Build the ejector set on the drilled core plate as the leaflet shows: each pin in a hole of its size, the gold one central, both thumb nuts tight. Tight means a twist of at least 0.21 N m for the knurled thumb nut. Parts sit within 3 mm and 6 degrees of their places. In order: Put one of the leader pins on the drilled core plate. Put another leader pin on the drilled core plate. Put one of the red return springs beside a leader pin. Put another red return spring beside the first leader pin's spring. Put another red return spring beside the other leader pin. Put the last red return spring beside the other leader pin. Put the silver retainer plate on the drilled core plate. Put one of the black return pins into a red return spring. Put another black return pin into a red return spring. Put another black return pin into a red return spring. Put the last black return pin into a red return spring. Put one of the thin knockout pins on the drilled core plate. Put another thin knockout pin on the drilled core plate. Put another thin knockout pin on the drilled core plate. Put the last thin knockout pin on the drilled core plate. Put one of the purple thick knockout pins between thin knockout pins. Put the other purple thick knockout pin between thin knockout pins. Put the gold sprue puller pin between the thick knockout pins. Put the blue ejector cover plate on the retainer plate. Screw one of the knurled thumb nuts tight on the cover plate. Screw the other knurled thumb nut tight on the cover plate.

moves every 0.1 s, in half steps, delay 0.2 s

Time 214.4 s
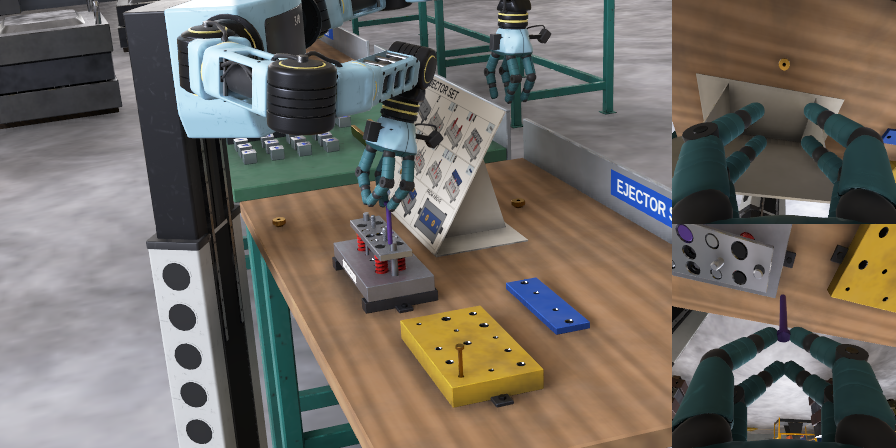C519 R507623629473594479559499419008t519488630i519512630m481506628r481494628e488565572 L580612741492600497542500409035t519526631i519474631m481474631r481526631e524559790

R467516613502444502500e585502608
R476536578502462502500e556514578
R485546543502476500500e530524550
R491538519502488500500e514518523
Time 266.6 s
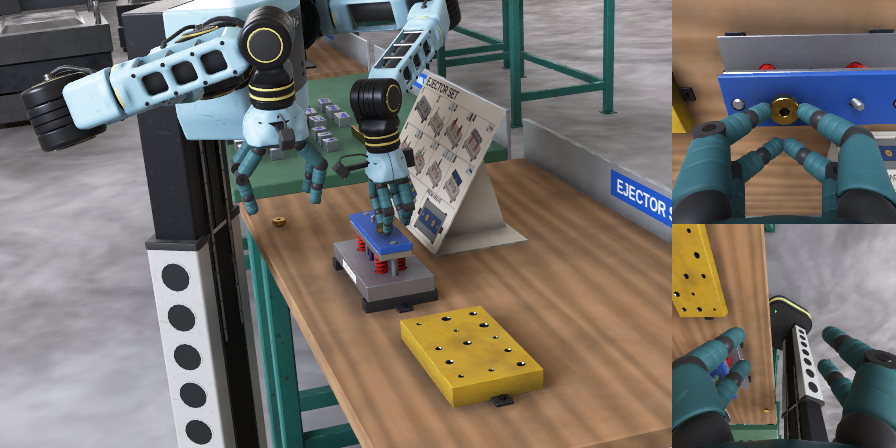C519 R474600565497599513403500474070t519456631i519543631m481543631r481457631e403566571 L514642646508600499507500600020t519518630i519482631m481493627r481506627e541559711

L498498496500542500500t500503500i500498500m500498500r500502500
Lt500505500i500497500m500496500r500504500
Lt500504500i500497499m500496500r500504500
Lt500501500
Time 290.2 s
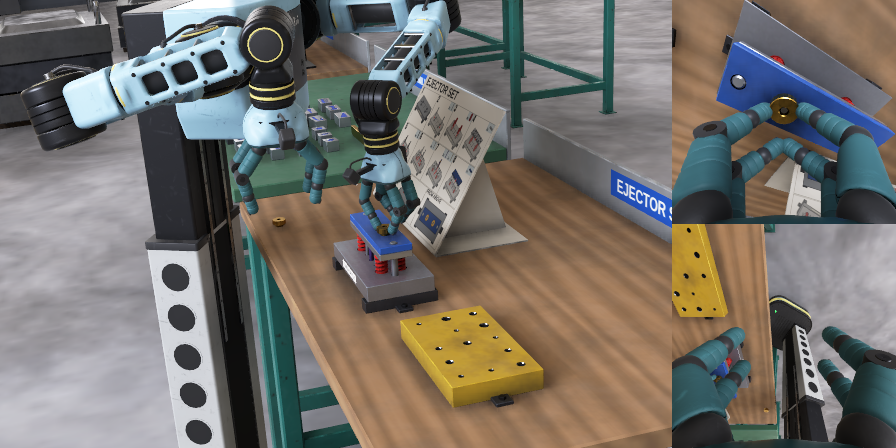C519 R474600566497599513403500474070t519456631i519543631m481543631r481457631e403566571 L513643650506600506428500570019t519518631i519482631m481494627r481504626e541561711

Li502537478
L498498502500504500500i502537478
L500498502500516500500i501537478
L502498500500526500500t500475488i501538477
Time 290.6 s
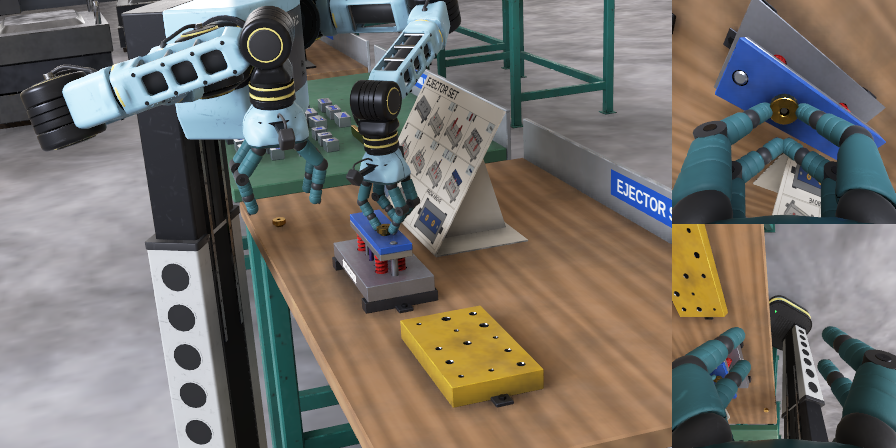C519 R474600565497599513403500474070t519456631i519543631m481543631r481457631e403566571 L513643650505600507424499565019t518518631i519482631m481494627r481504626e541561711

L502500500500534500500i501538477
L502500498500536500500i501538477
L502500498500536500500i501538477
L502498498500532500500i501538477
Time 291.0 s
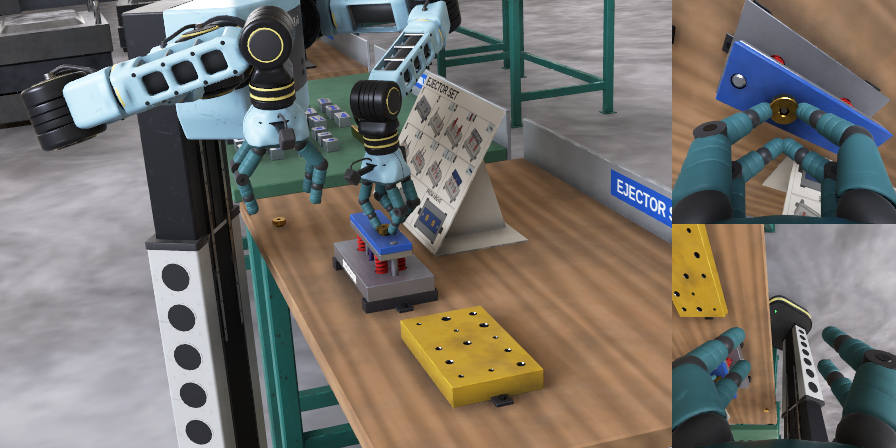C519 R474600565497599513403500474070t519456631i519543631m481543631r481457631e403566571 L513643649506600506434499575019t519518631i519482631m481494627r481504626e541560710

Li501538477
Li502538477
L498500502498506500500i502538477
Li502538477
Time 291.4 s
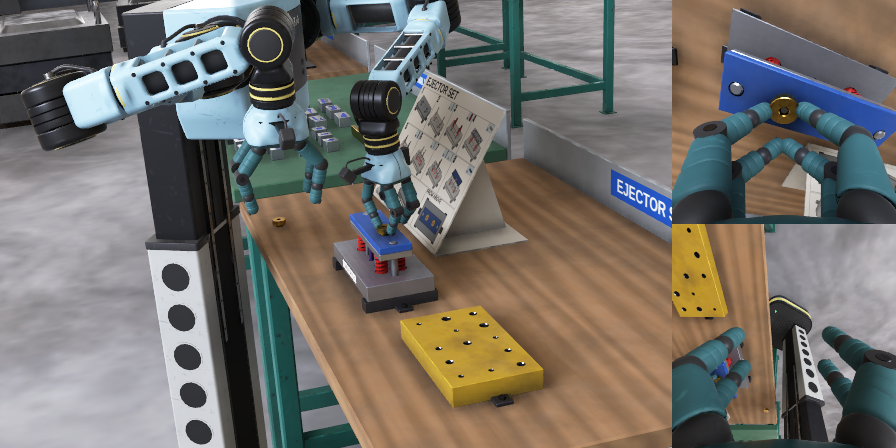C519 R474600565497599513403500474070t519456631i519543631m481543631r481457631e403566571 L514643649507600505446499584019t520518631i519482631m481494627r481504626e540560710

Li502538477
Li502538477
L498498502500506500500i502538477
L500498502500510500500i502538477
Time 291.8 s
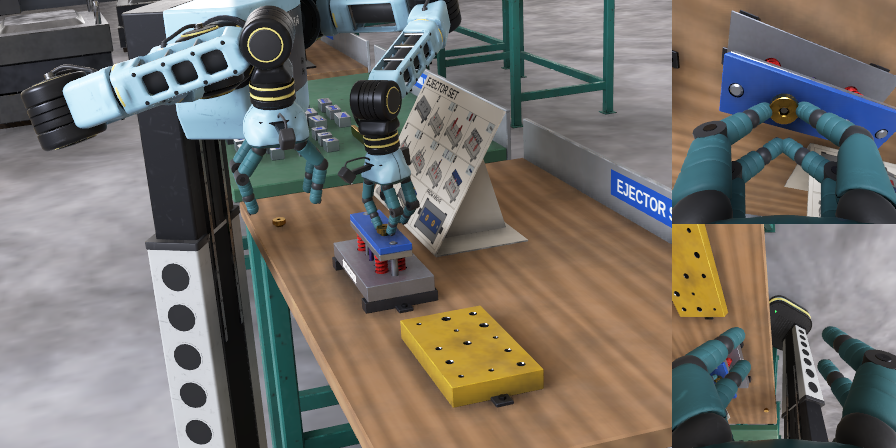C519 R474600565497599513403500474070t519456631i519543631m481543631r481457631e403566571 L514643649507600505446500584019t520518631i519482631m481494627r481504626e541560711

L500498500500514500500i502538477
L500500500500514500500i502538477
L500500500500512500500i502538477
Li502538477
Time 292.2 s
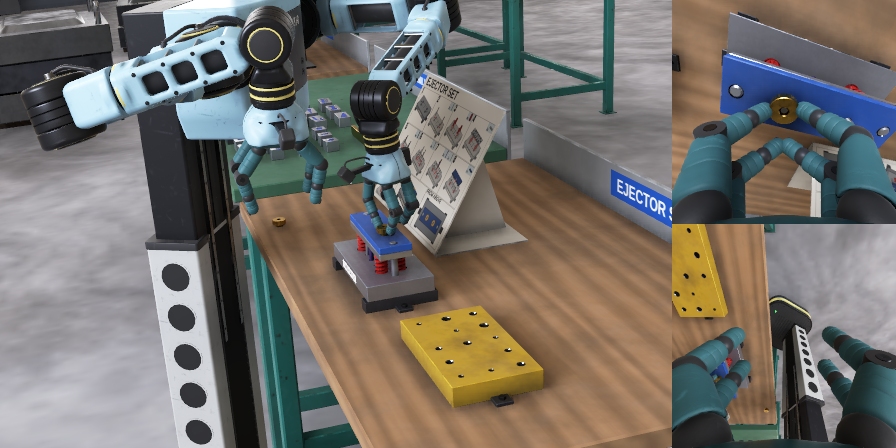C519 R474600565497599513403500474070t519456631i519543631m481543631r481457631e403566571 L514643648507600505450500587019t520518631i519482631m481494627r481504626e541560711

L498500502500506500500i502538477
Li503538477
Li503538477
Li503538476
L498498502500506500500i503538476
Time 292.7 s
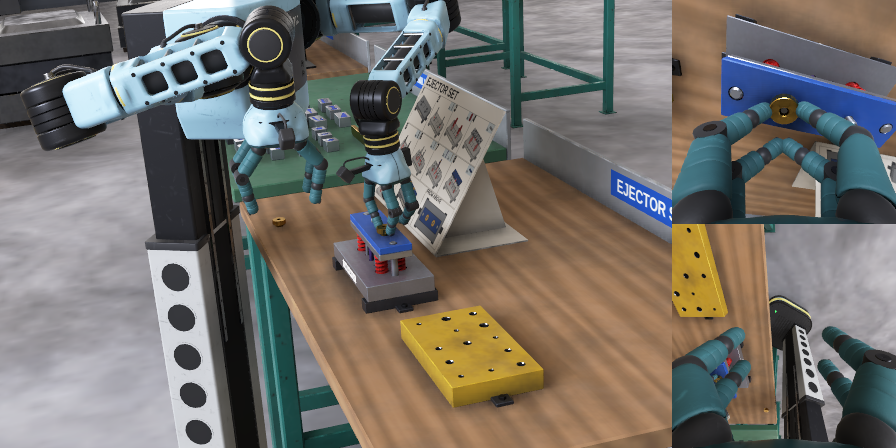C519 R474600565497599513403500474070t519456631i519543631m481543631r481457631e403566571 L514643648507600504452500588019t520518631i519482631m481494627r481504626e541560710

L500498502500514500500i503538476
L500500500500520500500i503538476
L500500500500518500500i503538476
Li503538476
L498500502500502500500i503538476
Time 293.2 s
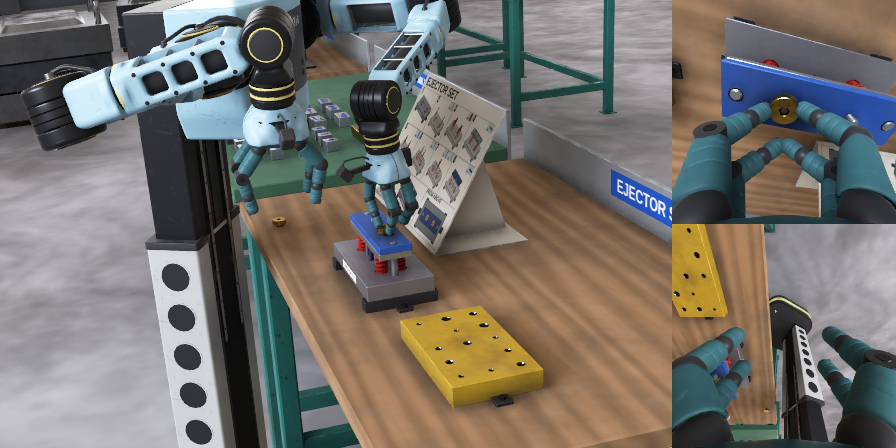C519 R474600565497599513403500474070t519456631i519543631m481543631r481457631e403566571 L514643648507600504457499590020t520518631i519482631m481494627r481504626e541560710

L498500504500496500500t499483493i502527487m500515491r500485491
Lt500496499i501507498m500504498r500496498
Lt500502500i500498500m500498500r500502500
Lt500504500i500497500m500497500r500503500
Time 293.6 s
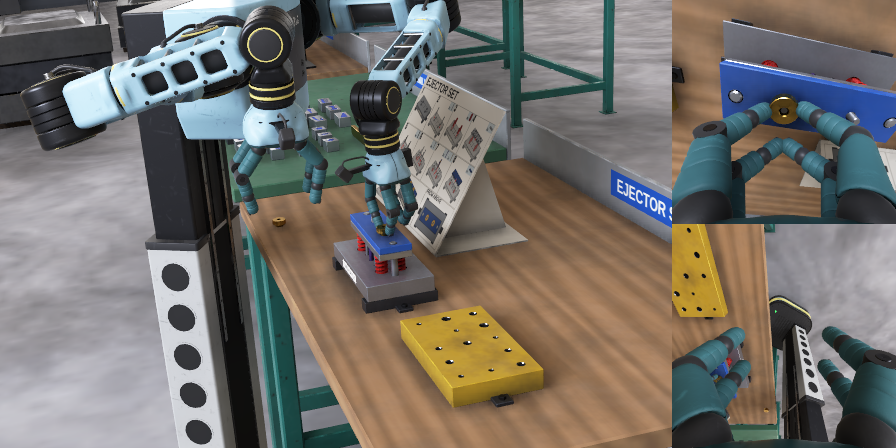C519 R474600565497599513403500474070t519456631i519543631m481543631r481457631e403566571 L514643648507600504457499590020t520518631i519482631m481494627r481504626e541560710

Lt499506500i500494500m500491501r500509501
L498498502t499507500i500494500m500488503r500514503
L498498502t498503500i500496499m500488503r500514503
Li500499500m500490503r500511503
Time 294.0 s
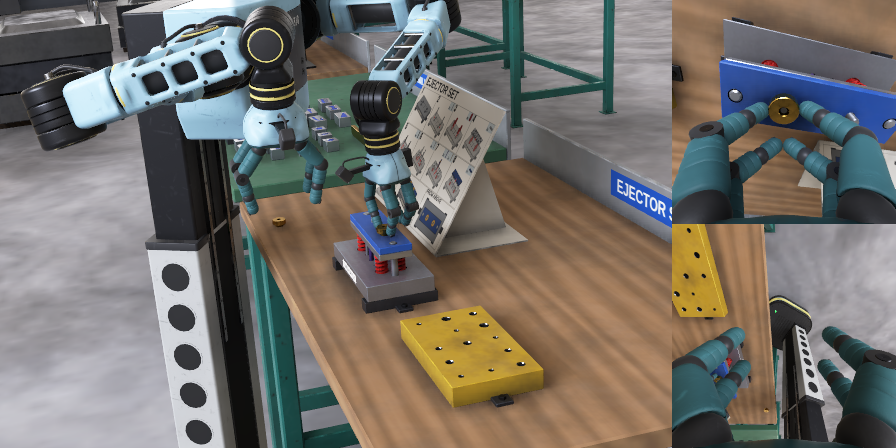C519 R474600565497599513403500474070t519456631i519543631m481543631r481457631e403566571 L514643648507600504457499590030t520523631i519477631m481488627r481510627e541560710

Lr500507502
Lm500496501
Lr500503501
hold
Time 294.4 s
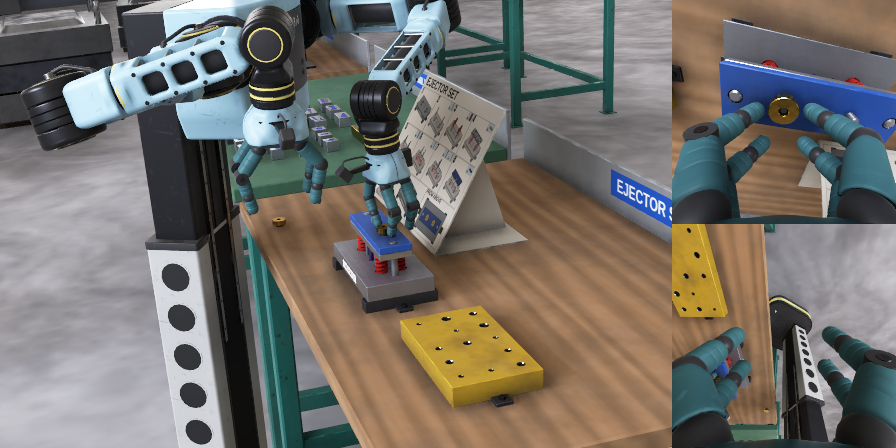C519 R474600565497599513403500474070t519456631i519543631m481543631r481457631e403566571 L514643648507600504457499590035t519525631i519474631m481477631r481523631e541560710

hold
L498482506500488500500t500501500i500499500m500498500r500502500
L497464510500474500500
L496456522500446498500r500501500
L495460537500424498500
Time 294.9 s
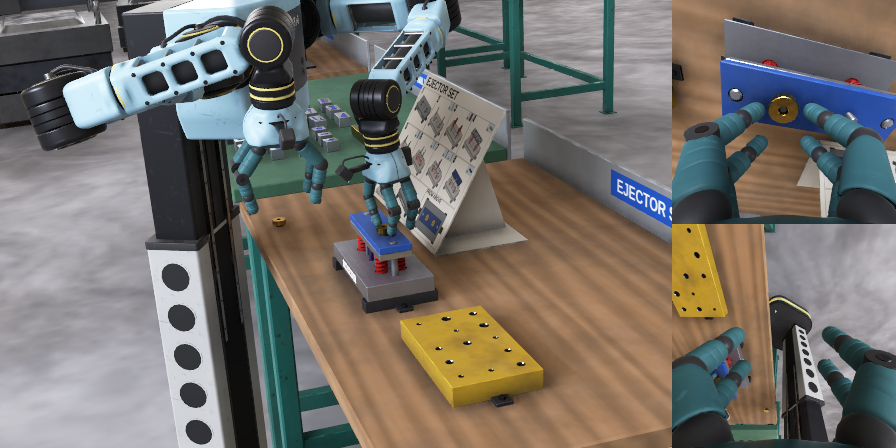C519 R474600565497599513403500474070t519456631i519543631m481543631r481457631e403566571 L514640649507600505450499587036t518526631i519474631m481474631r481526631e541559711

L492470547500406500500
L492478551500400500500
L490484549500396500500
L487488545500396500500
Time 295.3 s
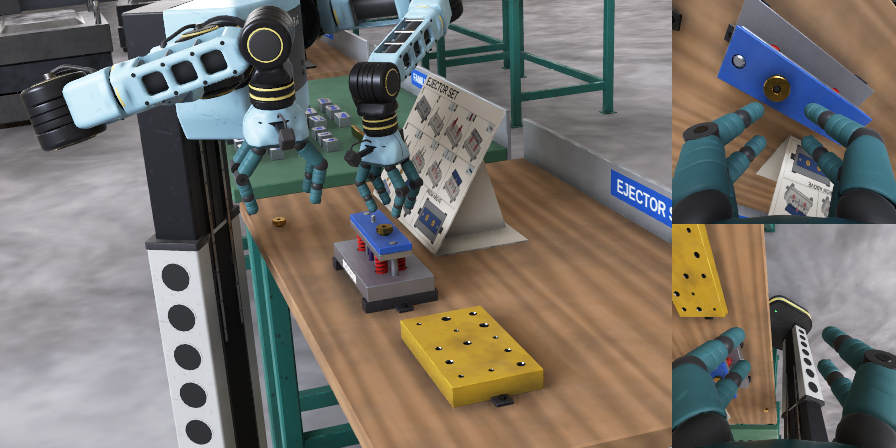C519 R474600565497599513403500474070t519456631i519543631m481543631r481457631e403566571 L513635656504600507414500551036t518526631i519474631m481474631r481526631e543556716

L487492543500396500500e506490528
L487494539500396500500
L487496537502396500500
L487496535502396500500
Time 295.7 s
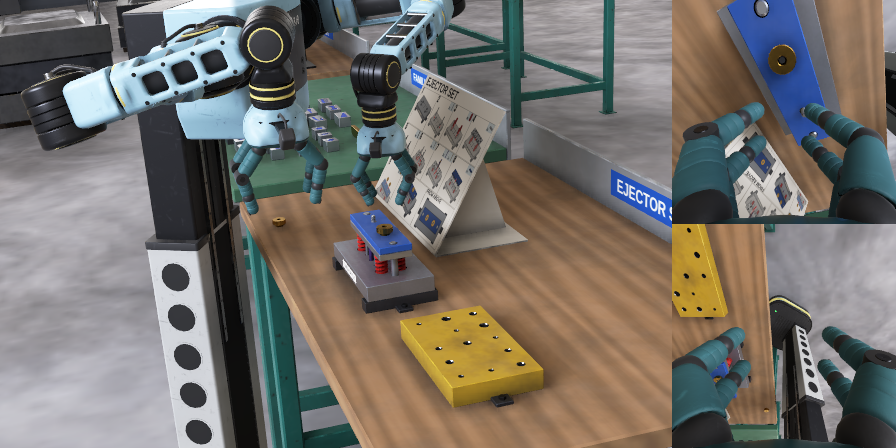C519 R474600565497599513403500474070t519456631i519543631m481543631r481457631e403566571 L511634662500600508400500502036t518526631i519474631m481474631r481526631e544554722

L488498531500396500500
L488498529500396500500
L490498527500396500500
L492498525500396500500e502492528
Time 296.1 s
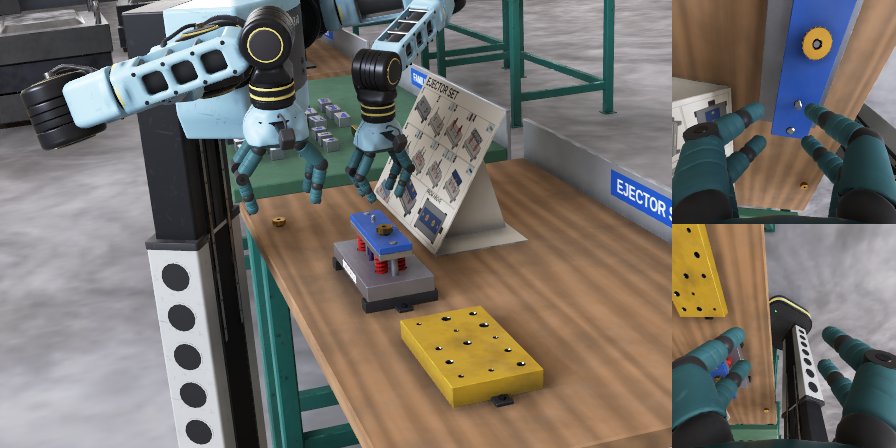C519 R474600565497599513403500474070t519456631i519543631m481543631r481457631e403566571 L509633666496600507416500446036t518526631i519474631m481474631r481526631e545554727

L494498523500396500500
L494498523500396500500
L496498520500396500500
L500500520500398500500
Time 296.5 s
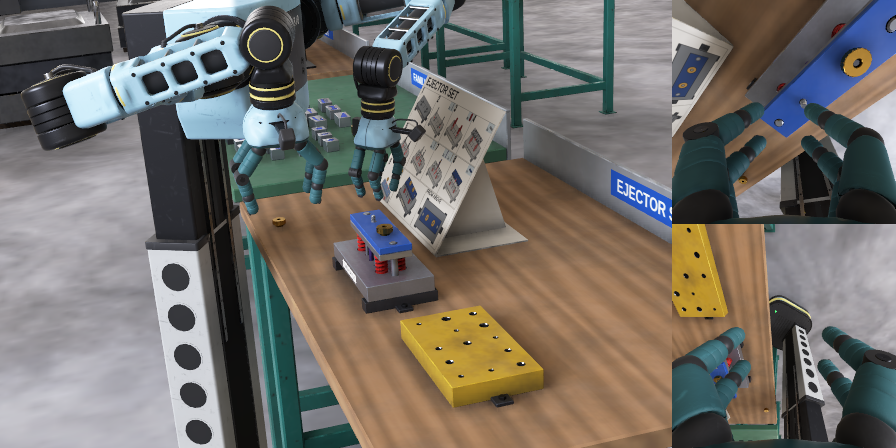C519 R474600565497599513403500474070t519456631i519543631m481543631r481457631e403566571 L508633670492600502467500406036t518526631i519474631m481474631r481526631e546553733

L502500520500398502500
L504500522500396500500
L506498522502396500500e500490532
L508498523502396500500e498488530
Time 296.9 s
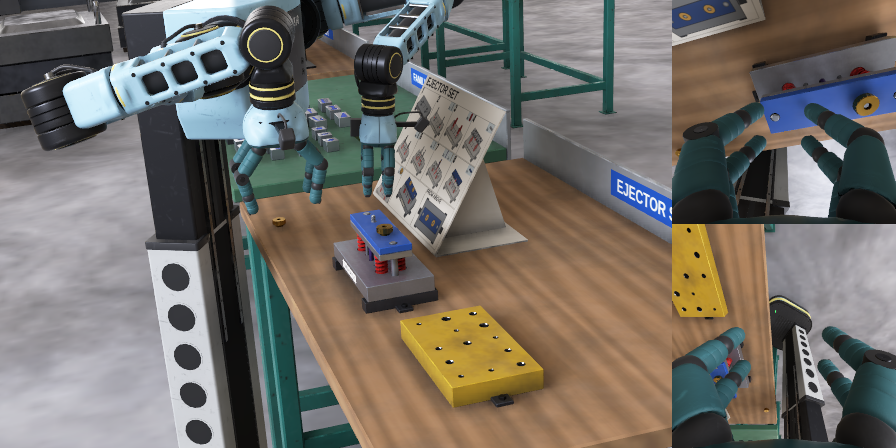C519 R474600565497599513403500474070t519456631i519543631m481543631r481457631e403566571 L509633673492600497524499403036t518526631i519474631m481474631r481526631e546553738

L510498525500396500500
L512498529500396500500
L515498533500396500500
L517498537500398500500
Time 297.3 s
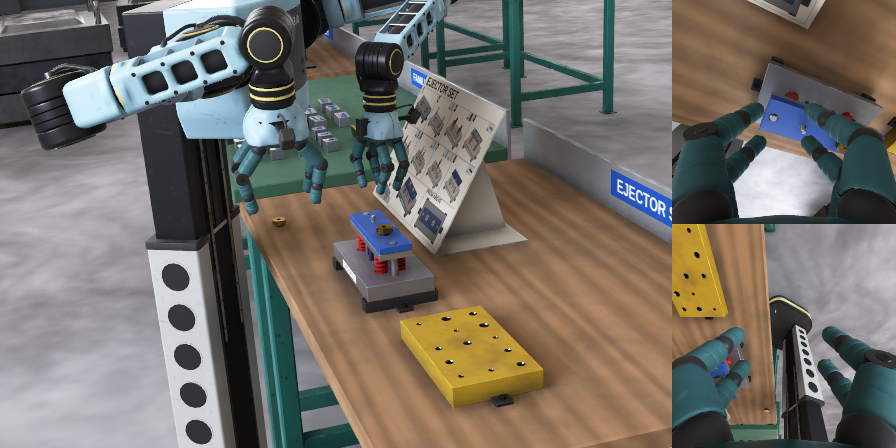C519 R474600565497599514403500474070t519456631i519543631m481543631r481457631e403566571 L510633676494600494569500428036t519526631i519474631m481474631r481526631e546551744

L517498541500402500500e492496549
L517500541500412500500e492496549
L510500531500438500500
hold
